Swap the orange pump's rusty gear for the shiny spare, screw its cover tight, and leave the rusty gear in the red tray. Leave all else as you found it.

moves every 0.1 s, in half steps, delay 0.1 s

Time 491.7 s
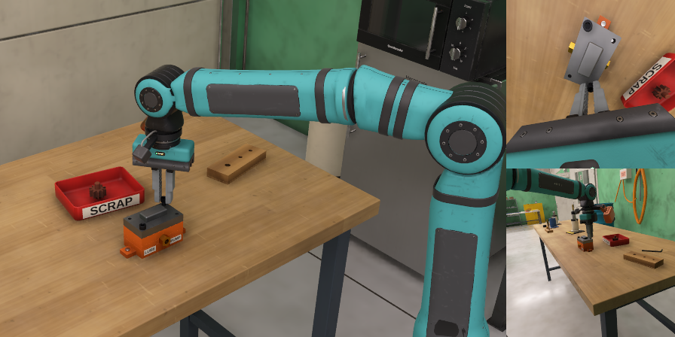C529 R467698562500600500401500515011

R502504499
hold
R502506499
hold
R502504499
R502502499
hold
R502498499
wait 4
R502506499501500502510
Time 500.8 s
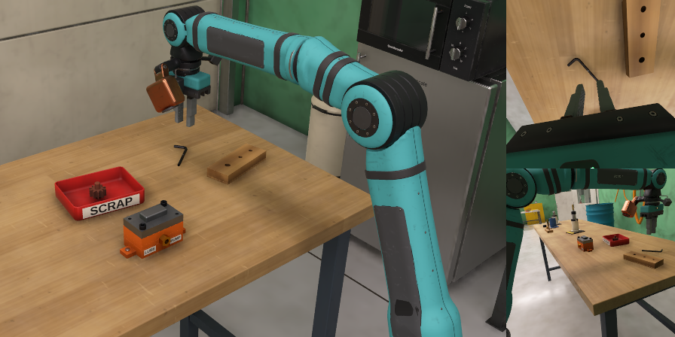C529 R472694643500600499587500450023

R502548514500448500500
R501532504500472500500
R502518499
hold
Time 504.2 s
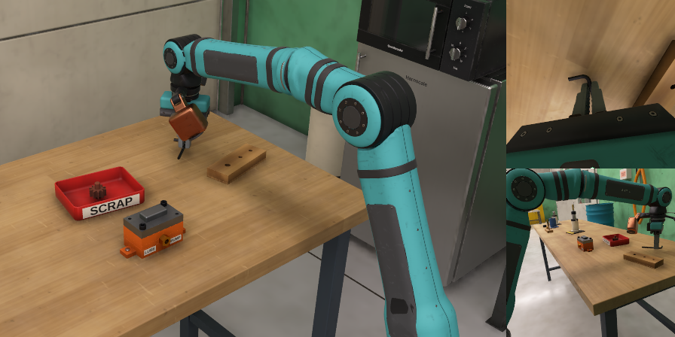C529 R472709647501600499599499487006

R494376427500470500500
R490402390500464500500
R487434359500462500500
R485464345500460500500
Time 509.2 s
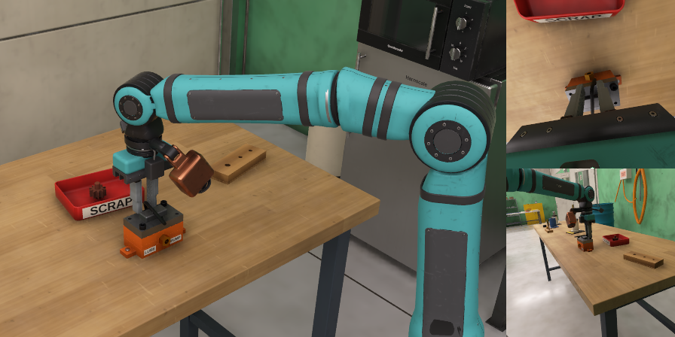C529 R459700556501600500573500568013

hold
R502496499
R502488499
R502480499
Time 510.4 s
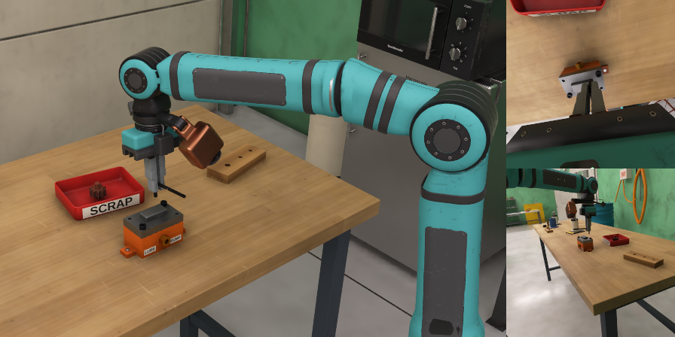C529 R465689558508599491573500568005

R524500509499500496500
hold
hold
hold
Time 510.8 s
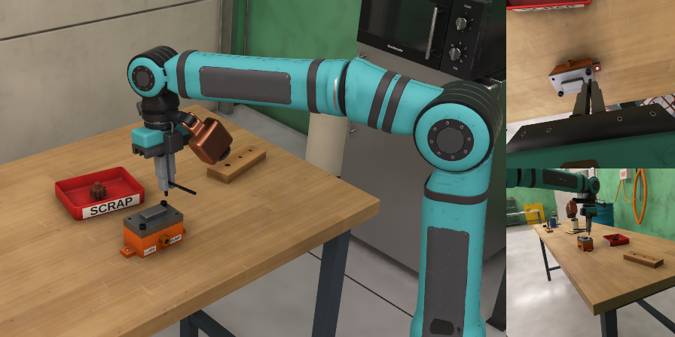C529 R469690560510599490573500568005

hold
R498508501
R495518504
R495524504
R497520503
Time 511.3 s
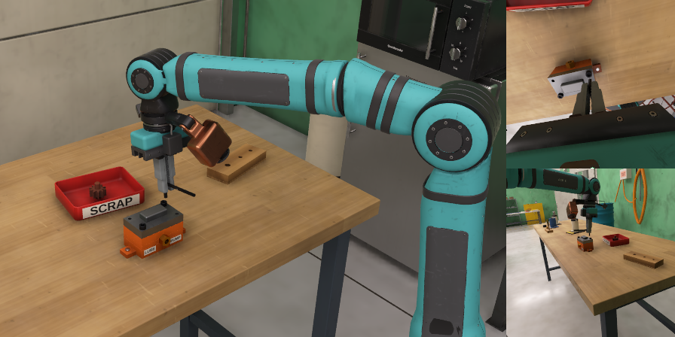C529 R469691560510599490573499568005

R500514500
R500510500500502500500
R500506500500514500500
R498504501500528500500
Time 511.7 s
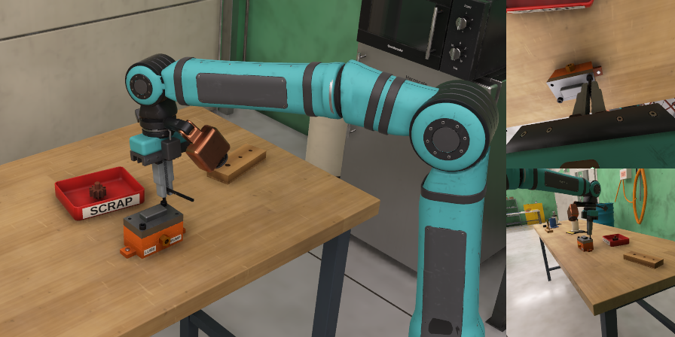C529 R468694561510599490573499568005

R498504501500550500500
R498506501500568500500
R499506498501582502500
R499506498501588502500
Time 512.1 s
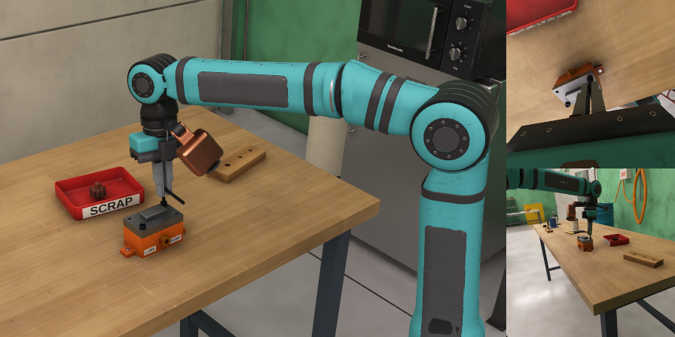C529 R468694561507599488589499546005

R499506498500588500500
R499506498498588501500
R500506500498588501500
R500504500498588501500
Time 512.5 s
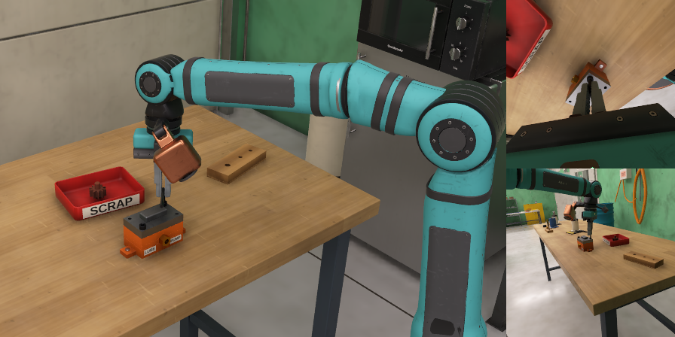C529 R467694561501599486600499499005

R500504500500590500500
R500504500499588498500
R502498499500478500500
hold
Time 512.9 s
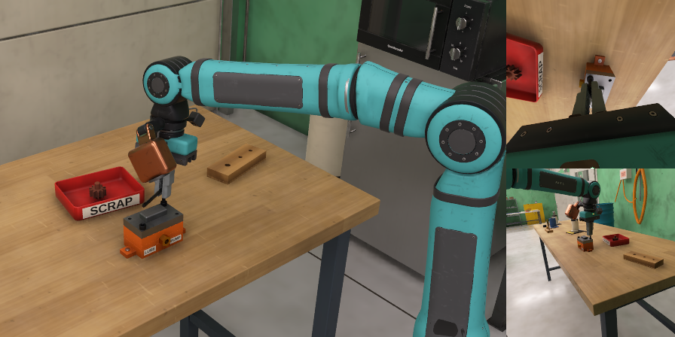C529 R467694561494599488589500454006

hold
hold
hold
R501498502501514502500
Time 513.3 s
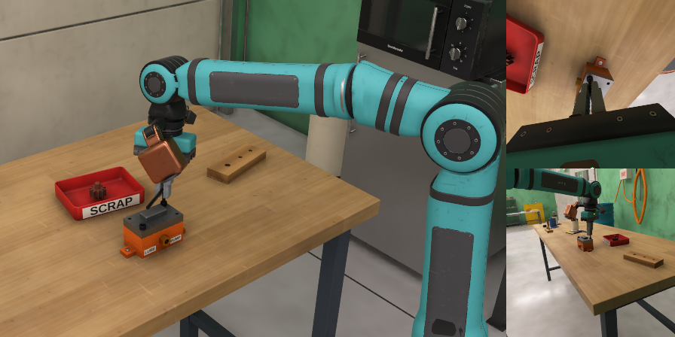C529 R467694561498599486598499478005

R501498502501532504500
R501498502501542504500
R501498502503540501500
R501498502502530499500
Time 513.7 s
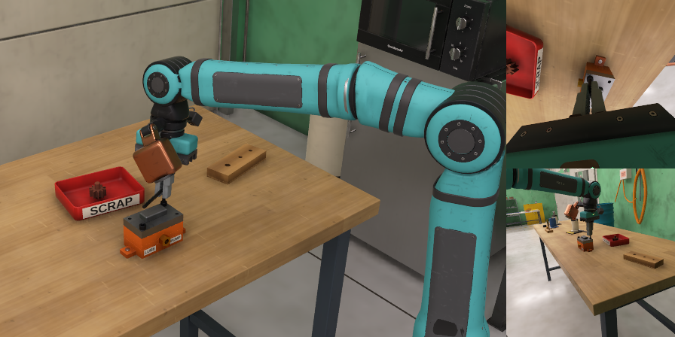C529 R467695561494599487593501464005

hold
hold
hold
hold
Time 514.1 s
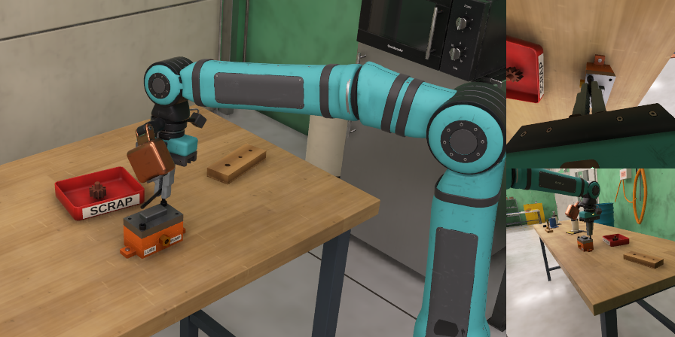C529 R467695561493599488590501456006

R502498499507490496500
R501498497515478493500
R501496497520470491500
R501494497518472492500
R501490497513472496500
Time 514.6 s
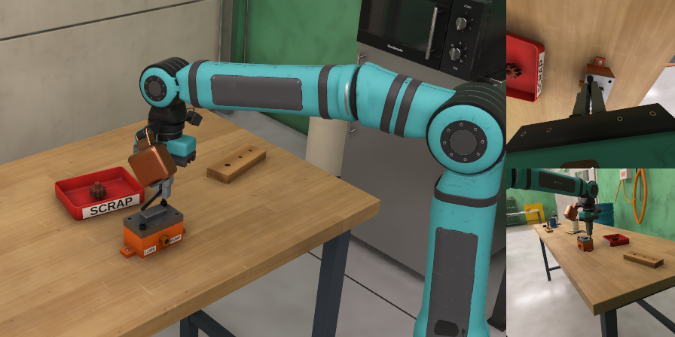C529 R467695560497600493593500464005

R502488499506476498500
R502488499503482501500
hold
hold
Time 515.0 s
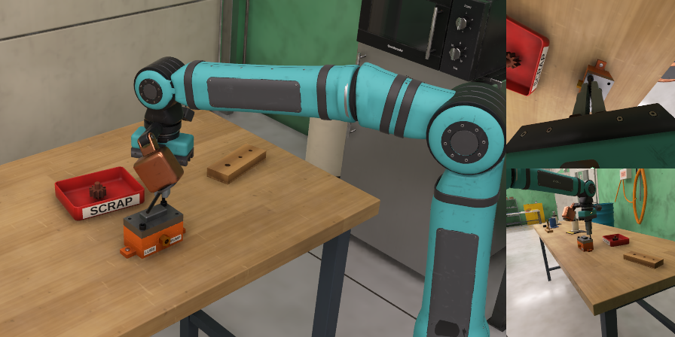C529 R467694560500600498597500477005

hold
hold
R495484483496500501500
R488470462492500502500
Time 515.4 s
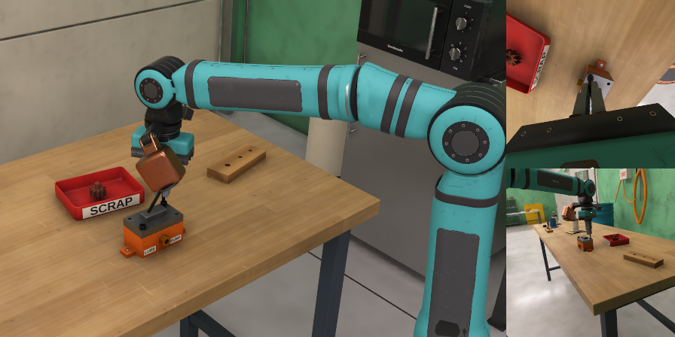C529 R467693560499600499598500479005

R477468428489500504500
R469478401484500503500
R468490399484500503500
R470496413484500503500
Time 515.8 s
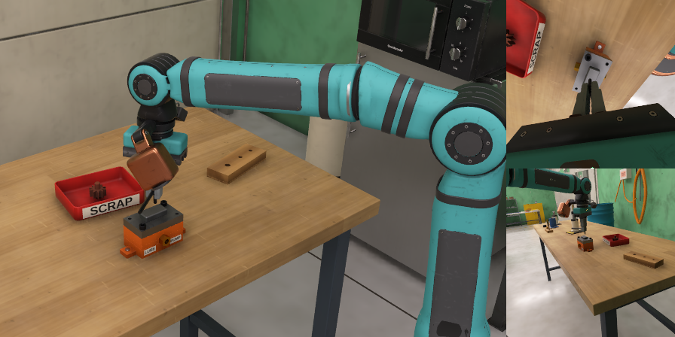C529 R463689549498600493598501479005

R480498437
R486500456
R494500475
hold
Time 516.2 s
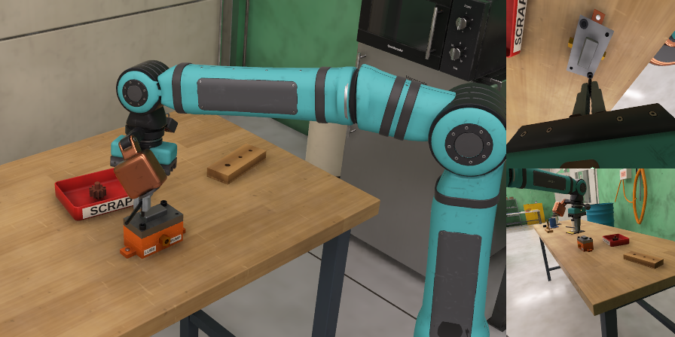C529 R459689539497599487598500478005

hold
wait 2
R503508503498504501500
R504518505498506501500
R504524505498506501500
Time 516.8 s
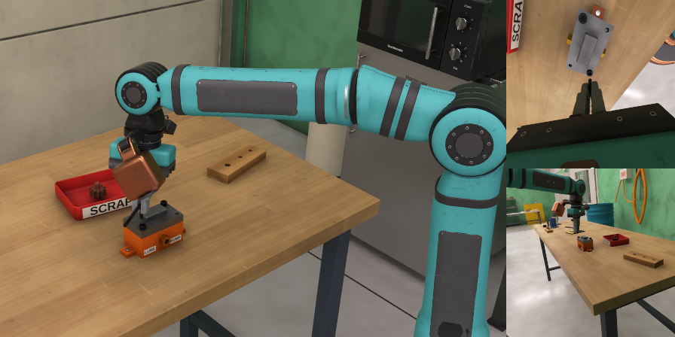C529 R459690538497599487598500478005

R503520501
R502514499
R502508499500502500500
R503504501500514500500
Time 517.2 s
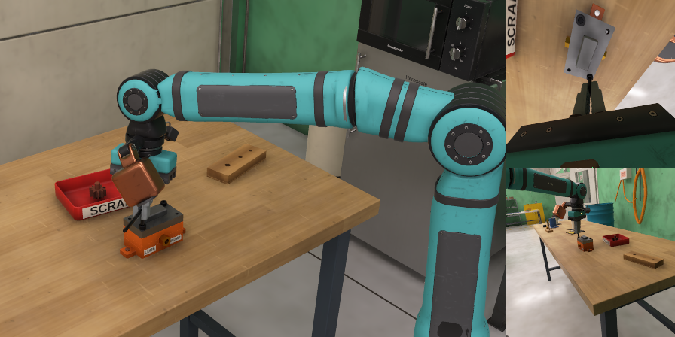C529 R459693539496599486597500476005

R501502504500530500500
R501504504500552500500
R501504504500568500500
R501504502500580500500
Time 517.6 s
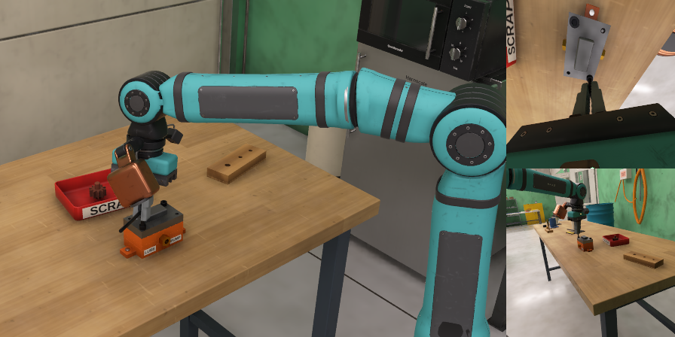C529 R459694539495599487593500463005

R501500502500586500500
R501502502500588500500
R502498499500500500500
hold
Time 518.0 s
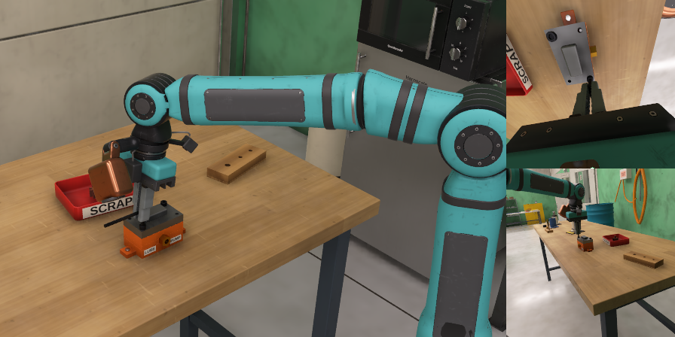C529 R459694539490599491568500427005

hold
hold
hold
R503496501500502500500
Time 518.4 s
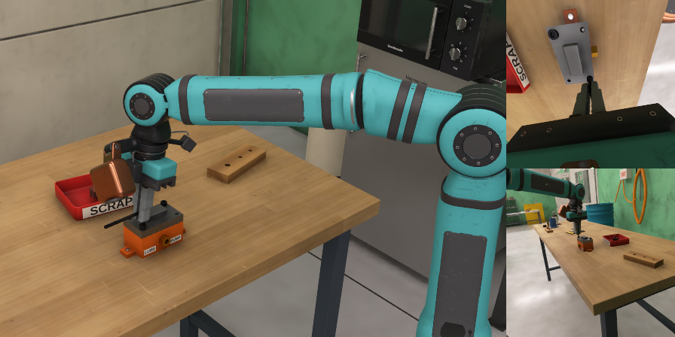C529 R459695539491599489576500435005

R503498501500516500500
R501498502500532500500
R501498502501542502500
R501498502501540502500
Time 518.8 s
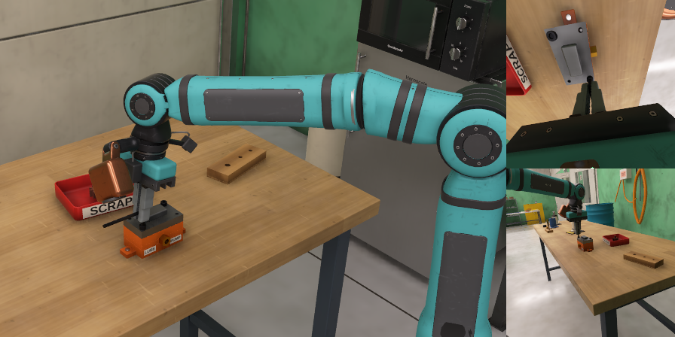C529 R459695539490599490572500430005

R503498501501530502500
R503498501500518500500
hold
hold
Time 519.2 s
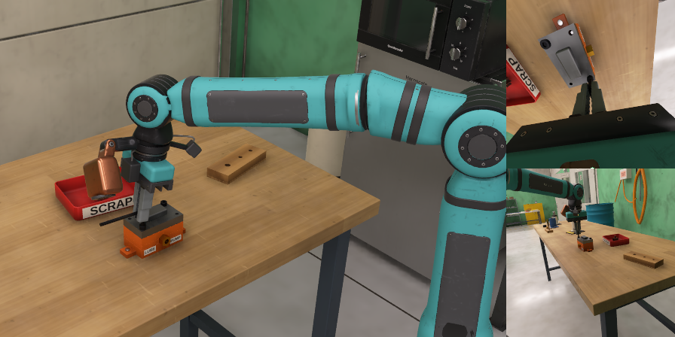C529 R459695539488599492559501419006

hold
R502498499504492492500
R501496497508482487500
R501494497514474483500
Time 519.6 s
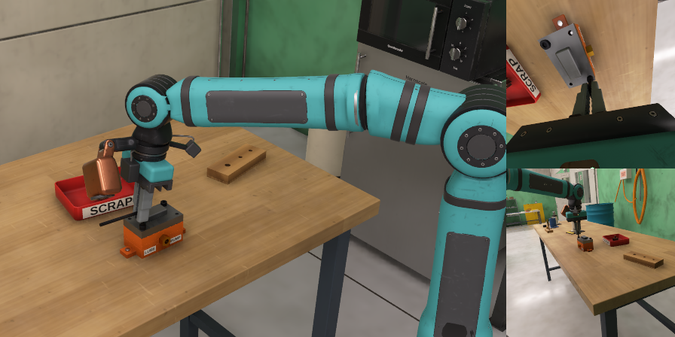C529 R459695539490599493560501420005

R499492498512474486500
R499490498510474491500
R502490499505476494500
hold
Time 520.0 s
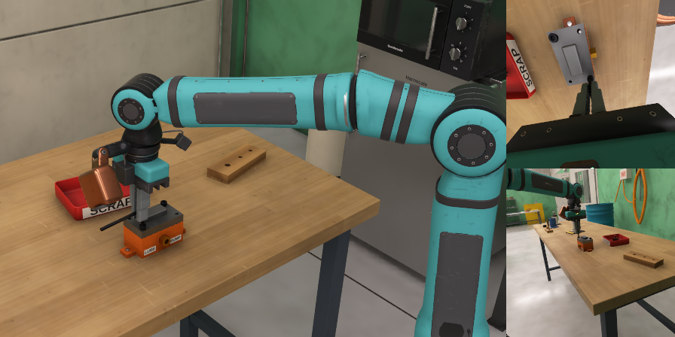C529 R458694539498600499571500430005

R504492499500490500500
hold
R502496499
hold
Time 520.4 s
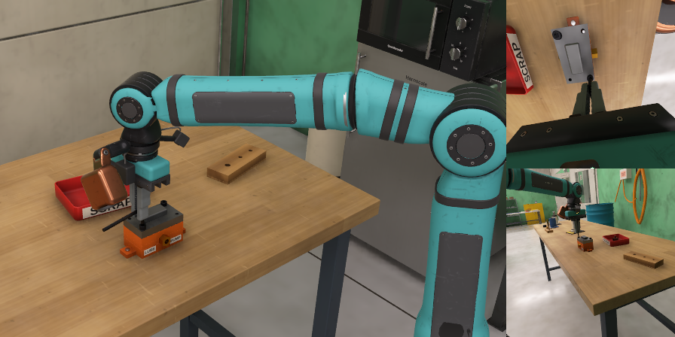C529 R459693539499600499575500434005

hold
R502484518503496501500
R505470542508492504500
R507466588510484505500
R512472626513476507500
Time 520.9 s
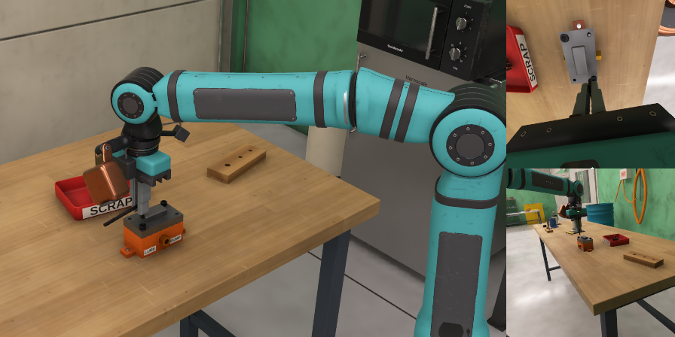C529 R459691543498600501577502436005

R513484655513472507500
R514490670513470507500
R515494674513468507500
R515496674513468507500
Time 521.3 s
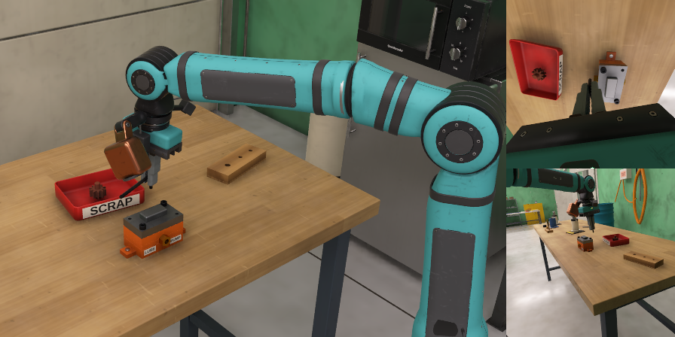C529 R460688566493600506585509449005

R515498674513468507500
R515498674511468507500
R513498674511468509500
R513498674511470509500
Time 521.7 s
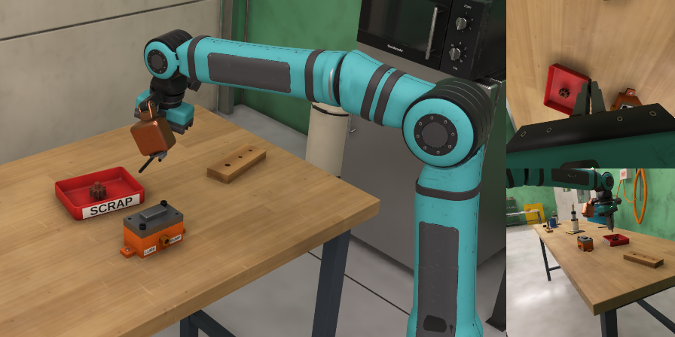C529 R462688594488599510593515466005

R512498672511470509500
R512498672509470510500
R512502672509468510500
R513512668508470512500
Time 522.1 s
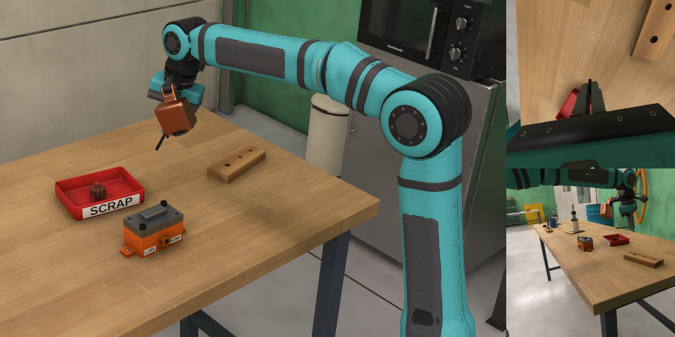C529 R464688622481597512596521483005

R511540656508470512500
R510570637508470512500
R506594599508474512500
R502602560507478510500
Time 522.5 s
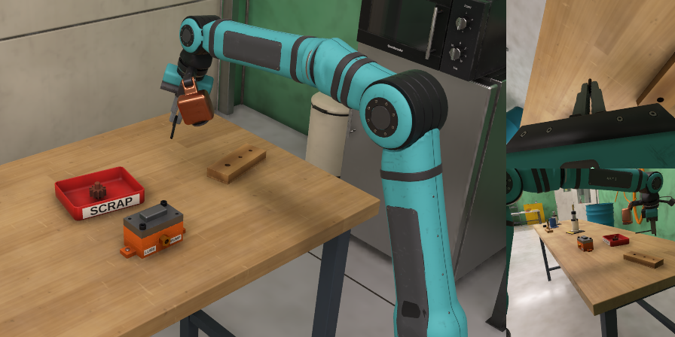C529 R466695647473596511596527500005

R501588525506486511500
R500566506506494511500
R499544498
R499528496
